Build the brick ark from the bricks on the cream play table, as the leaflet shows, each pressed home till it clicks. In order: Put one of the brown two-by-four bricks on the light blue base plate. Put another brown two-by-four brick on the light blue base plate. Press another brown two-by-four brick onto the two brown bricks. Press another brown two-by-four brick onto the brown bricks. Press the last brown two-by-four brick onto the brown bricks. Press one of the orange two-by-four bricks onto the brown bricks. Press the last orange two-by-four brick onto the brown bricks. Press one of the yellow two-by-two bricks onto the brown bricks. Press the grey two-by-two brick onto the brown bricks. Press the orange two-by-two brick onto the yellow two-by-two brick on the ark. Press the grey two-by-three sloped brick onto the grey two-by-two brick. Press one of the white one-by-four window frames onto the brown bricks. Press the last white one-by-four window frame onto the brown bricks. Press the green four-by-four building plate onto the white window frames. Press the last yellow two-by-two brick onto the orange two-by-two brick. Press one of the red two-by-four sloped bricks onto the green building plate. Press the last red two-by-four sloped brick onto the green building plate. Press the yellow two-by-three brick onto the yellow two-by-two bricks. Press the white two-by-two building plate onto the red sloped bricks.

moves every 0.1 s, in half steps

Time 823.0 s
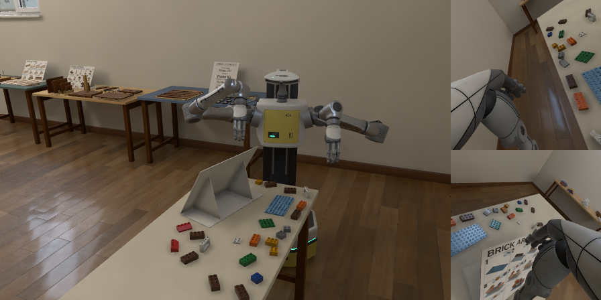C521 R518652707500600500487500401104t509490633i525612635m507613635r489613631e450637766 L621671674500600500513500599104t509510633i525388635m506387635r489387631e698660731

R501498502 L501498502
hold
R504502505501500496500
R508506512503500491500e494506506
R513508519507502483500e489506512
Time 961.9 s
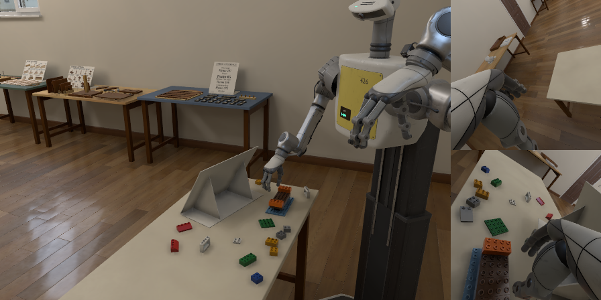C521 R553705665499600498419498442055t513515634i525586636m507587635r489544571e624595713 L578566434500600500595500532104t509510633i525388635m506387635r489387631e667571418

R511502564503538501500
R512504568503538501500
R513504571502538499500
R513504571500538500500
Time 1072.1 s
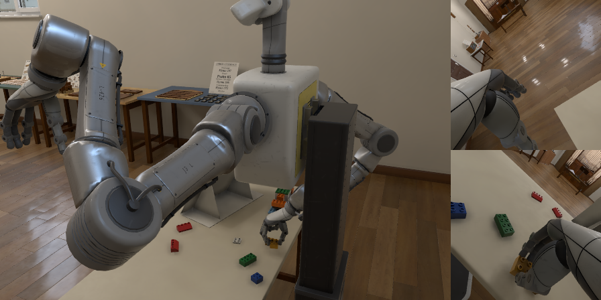C521 R543718569500600500402500520026t515529634i525571635m506571635r489545562e634612569 L404566430500600500592500460104t509510633i525388635m506387635r489387631e460571359

R517428577t503529490m500487495
R516442592500500500500t502529490i498485495r500502499
R516458600500504500500t502528490e504444564
R515468607500508500500t502527491m500488495e501454552
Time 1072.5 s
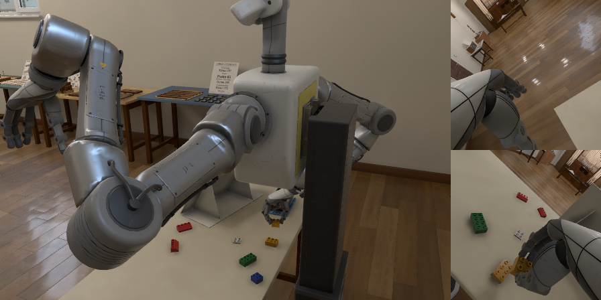C521 R547705588500600499402500520026t515529634i526571635m507571635r489547560e636598585 L404566431500600500592500460104t509510633i525388635m506387635r489387631e460571359

R515478609500512500500t502527491e498466539
R515486609502516499500t502527491i498486496e496476531
R513490609502516499500t502527491m499488495e492484528
R514492611503516501500t502527491e491488528
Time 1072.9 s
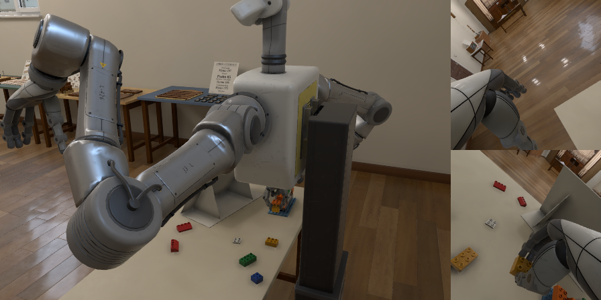C521 R549701611500600499405501530026t515529634i526571635m507571635r489547560e635592593 L404566431500600500592500460104t509510633i525388635m506387635r489387631e460571359

R516492611503514501500t502527491e489488529
R520492609502510499500t502527491
R521488607502508499500t502527491
R523488606t502527491
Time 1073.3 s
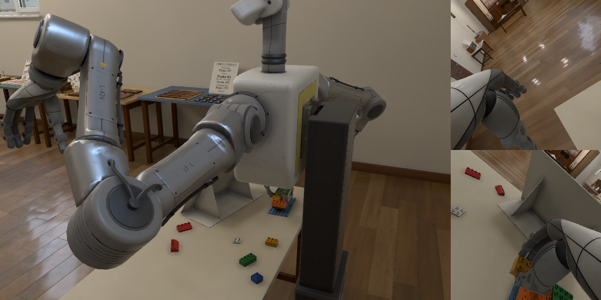C521 R553699634500600500407500537026t515529634i526571635m507571635r489547560e632589600 L404566431500600500592500460104t509510633i525388635m506387635r489387631e460571359

R523494596t502527491
R523502581t502527491
R516514554t502527491
R510520530t502527491
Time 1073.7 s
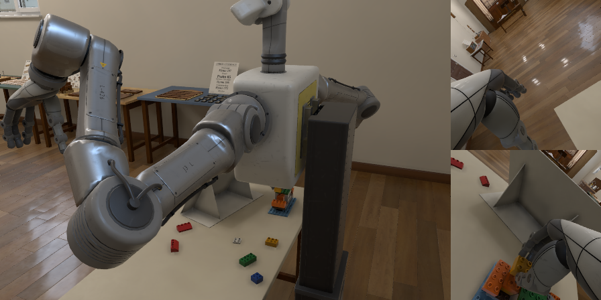C521 R557700652500600500407500538026t515529634i526571635m507571635r489547560e629590605 L404566431500600500592500460104t509510633i525388635m506387635r489387631e460571359

R506516511t502527491
Rt502527491
Rt503527491
R499498498t503527491
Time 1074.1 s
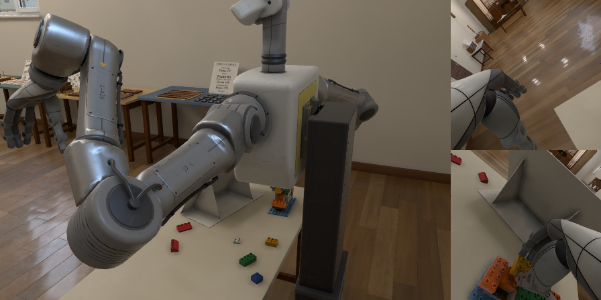C521 R558702653500600500408500538026t515529634i526571635m507571635r489547560e628592605 L404566431500600500592500460104t509510633i525388635m506387635r489387631e460571359

Rt503527491
Rt503527491
Rt503527491
R501498497t503527491
Rt503527491
Rt503527491
Rt503527491
Rt503527491
R504500499t503527491
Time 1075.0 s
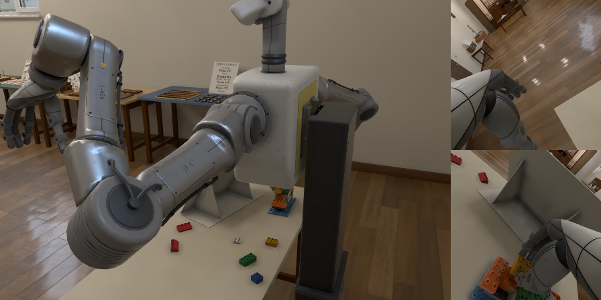C521 R558702653500600500408500538026t515529634i526571635m507571635r489547560e628592605 L404566431500600500592500460104t509510633i525388635m506387635r489387631e460571359

R509502497498502501500t503527491
R513502494t503527491
R515502493501504502500t503527491
R511506496t503527491
